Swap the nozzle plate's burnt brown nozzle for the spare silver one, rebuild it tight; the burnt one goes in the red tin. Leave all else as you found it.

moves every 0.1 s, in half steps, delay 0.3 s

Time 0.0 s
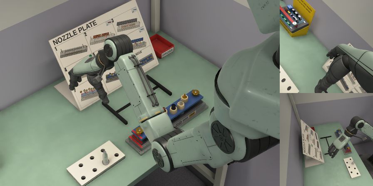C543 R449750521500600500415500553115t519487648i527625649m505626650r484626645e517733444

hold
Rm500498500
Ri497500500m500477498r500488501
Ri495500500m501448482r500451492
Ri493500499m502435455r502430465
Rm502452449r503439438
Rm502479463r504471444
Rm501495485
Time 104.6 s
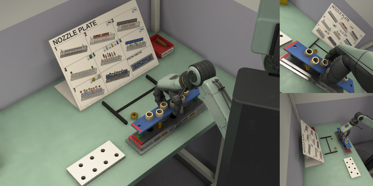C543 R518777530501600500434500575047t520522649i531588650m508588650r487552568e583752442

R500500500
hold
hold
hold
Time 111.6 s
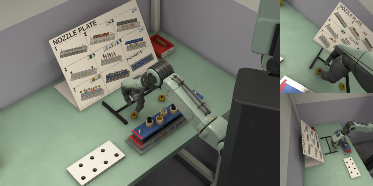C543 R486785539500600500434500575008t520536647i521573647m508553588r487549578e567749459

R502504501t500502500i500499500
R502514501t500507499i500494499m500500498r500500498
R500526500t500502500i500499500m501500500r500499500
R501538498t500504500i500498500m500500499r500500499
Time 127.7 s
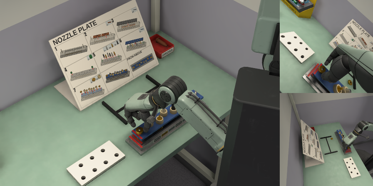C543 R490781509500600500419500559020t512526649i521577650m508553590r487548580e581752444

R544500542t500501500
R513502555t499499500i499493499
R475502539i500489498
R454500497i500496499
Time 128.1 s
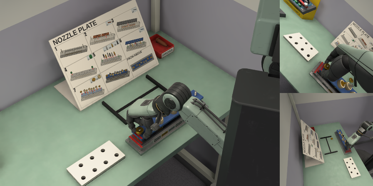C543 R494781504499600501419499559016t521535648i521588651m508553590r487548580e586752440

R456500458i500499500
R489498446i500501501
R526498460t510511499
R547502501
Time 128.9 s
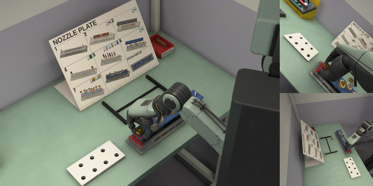C543 R494781504499600501419499559016t521535648i521588652m508553590r487548580e586752440

Ri500499500
Rt500501500i500501500
R500498500i500502501
R495500496t502502500
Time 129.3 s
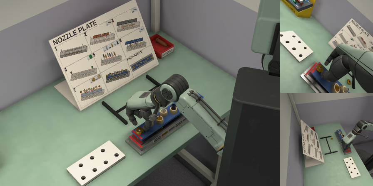C543 R492781512500600500419500559013t519533648i521577649m508553590r487548580e581752444

R478500476t502502500
R467500451
R492500443t509504501
R524500453t517509501
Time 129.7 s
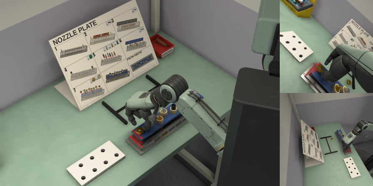C543 R492781511500600500420500559015t516532649i521579650m508553590r487548580e581752444

R545500497
R542500540t500501499
R511502557i499493499
R481502544t497498500i499488498
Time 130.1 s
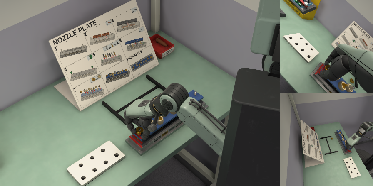C543 R493781502500600501419499559013t522535649i521582651m508553590r487548580e585752441

R476500504
R489500469t499499500i500499500
R499498469i500501500
R500498487
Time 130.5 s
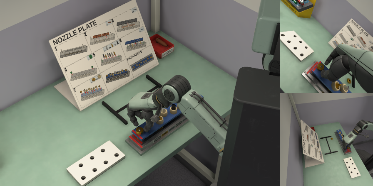C543 R493781511500600500419500559013t520533649i520578650m508553590r487548580e582752443

hold
Rt501502500
Rt501507499i501494499r500500499
Rt502521494i503480494m500500497r500500497
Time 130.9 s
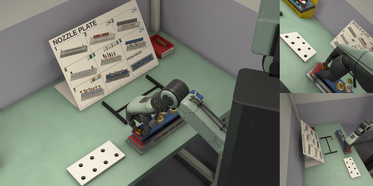C543 R492781506500600500420500559013t519533649i521579650m508553590r487548580e584752442

Rt503532489i505470489m500500496r500500496
R500500500500504500500i505470488
R500500500500524500500t504525492i504476492m500500496r500500496
R500500500500544500500t503519494i502482494m500500496
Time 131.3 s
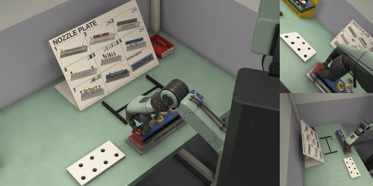C543 R492781506500600500419500559010t519535648i521576650m508553588r487548578e583752442

R500500500500554500500t504517495i502485495r500500497
R500500500500556500500t506520494i502482494m500500496r500501497
R498500499500556500500t508523493i504479493r500501497
R498500499500554500500t509527491i504476491m500500496r500501497
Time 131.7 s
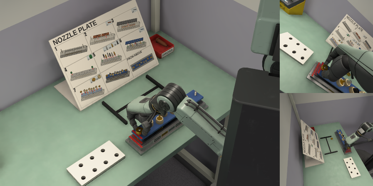C543 R492781506500600500431500572010t516535648i522576650m508553584r487549574e584752442

R498500499501554498500t511531489i504473489m500500497r500501497
R500500500500556497500t512534487i504470487m500500497
R500500500498556499500t513537485i504467485m500501497r500501498
R500500500498552499500t514537485r500502499
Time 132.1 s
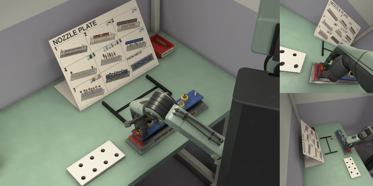C543 R492781506499600500471499596009t514536648i523575650m508553579r487550570e581752444

R500498500498532499500t516537485i506468486
R500498500501512498500i503468485
Rt519535486i503469486
Rt519534487i504471488
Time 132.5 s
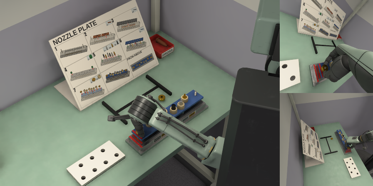C543 R492781506499600500509500600008t511537647i525574650m508554576r487552568e572751447

Rt513525492i504479492
Rt503509498i501493498
R489500501t497500500i497500500
Rt498499500i499500500
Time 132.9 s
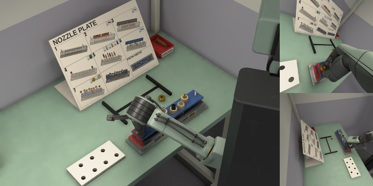C543 R493781506500600501512499599008t514537648i521574649m508554575r487552568e571751447

Ri499500500
Rt501500499i499500499
Rt502498499i499502499
Rt504493500i499507500m500498503r500498503
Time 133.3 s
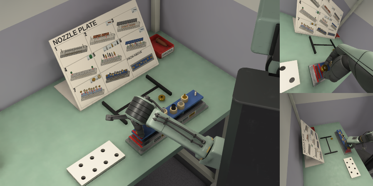C543 R493781506500600501512499599011t511535648i522576650m508554575r487552568e570751447

Rt507492501i498510500m500499505r500497507
Rt507494501i499507500m500499510r500497508
R500498500t504498501m500500510r500498507
R500488500t502499500r500499505
R501476498m500500504
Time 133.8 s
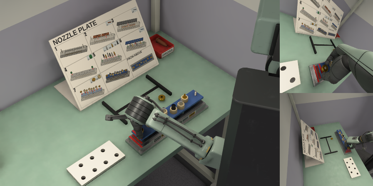C543 R492781506500600501512499599017t514530647i520580649m508553577r487551569e570751447

R500464500m500500502r500500502
R500458503498498499500i500500501m500500502
R505460514498492499500
R512468527500486500500
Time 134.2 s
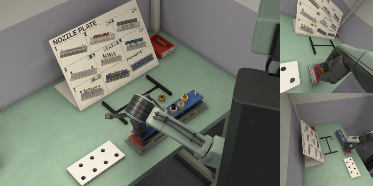C543 R492778506500600501512499599024t519526648i520586649m508552588r487548578e569751448

R520480549500480500500
R527490569500476500500
R533496584500472500500
R535498591500470500500
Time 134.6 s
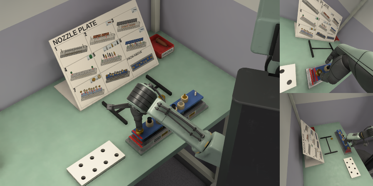C543 R493770509500600500506500600024t519526648i520587650m508552589r487548579e567751449

R536498594502468501500
R536500597502468501500
R537500595502468501500
R537500592502470501500
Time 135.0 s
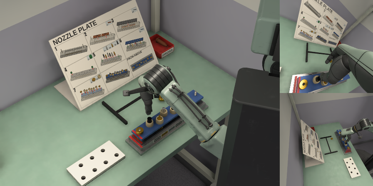C543 R500769527501600499485501599024t519526648i520587650m508552589r487548579e570751452

R533500584503472502500
R527502572504476501500
R521510557503480500500
R516518545500484500500
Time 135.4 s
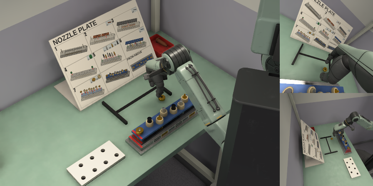C543 R508769547500600499461501592024t519526648i520586650m508552589r487548579e569750460

R511532531502484501500
R508544519502484501500
R505554506500484500500
R502552501500484500500
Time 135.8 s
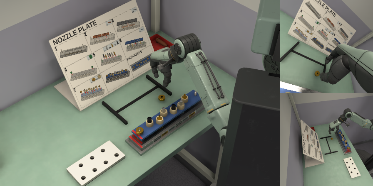C543 R513771561500600499447501585024t519526648i520587650m508552589r487548579e569748468

R500540500502488501500
R500524500502492501500
R500512500
hold
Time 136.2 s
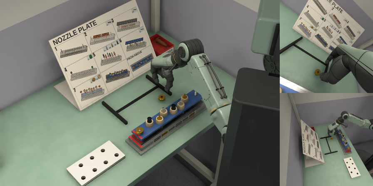C543 R514782563500600499437501577024t519526648i520586650m508552589r487548579e571748468

hold
hold
R501510498t500502501i500497500
R501520498t500502500i500495499
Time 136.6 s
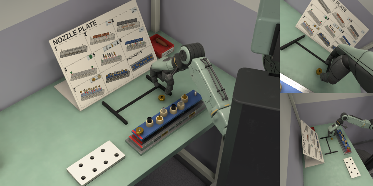C543 R514785563500600500434500575024t519526648i520587650m508552589r487548579e571748468

R501534498t500500501i500498499
R500542500t500501500
R501538498i500501500
R501530498
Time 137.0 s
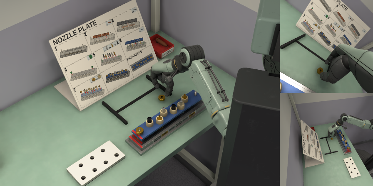C543 R514787563500600500434500575022t520527649i520584650m508552589r487548579e571748467

R501522498
R500514500
R500508500
hold
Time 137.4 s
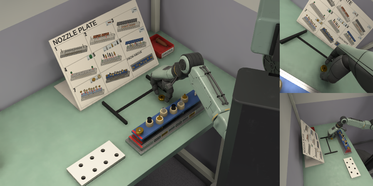C543 R514796563500600500434500575021t520528649i520584650m508552590r487548579e572749466

hold
Rt500502500
Rt500505500i500497500
Rt500505500
Rt500505500i500497500
Rt500504500i500497500
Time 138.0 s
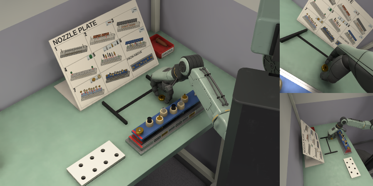C543 R514797563500600500434500575020t520529649i520584650m508552590r487548579e572749465

Ri500497500
Ri500497501
Rt499500500i500496500
Rt500502499i500499499
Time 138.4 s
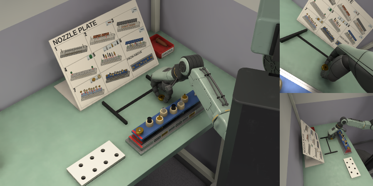C543 R514797563500600500434500575013t520534649i520580650m508552590r487548579e572749465

Rt500507498i500495498m500500498r500500498
Rt501512497i501492498m500499496r500500496
Ri501490498
R500498500m500500496r500500496
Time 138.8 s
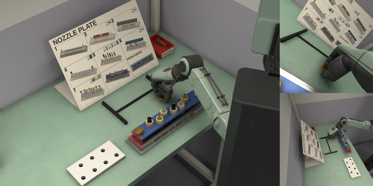C543 R514797563500600500434500575012t520535649i520579650m508552590r487548579e572749465

R500492500i502489497m500500496r500500497
R500486500t501510497m500500496r500500497
R500478500m500500496r500501497
R500470500
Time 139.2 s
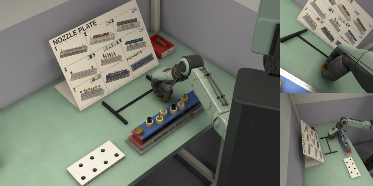C543 R514797563500600500434500575009t520537648i520578650m508552585r487548574e572749465

R500464500i501490498m500500496r500501497
R501464498
R500472500m500501497r500501497
R500482500
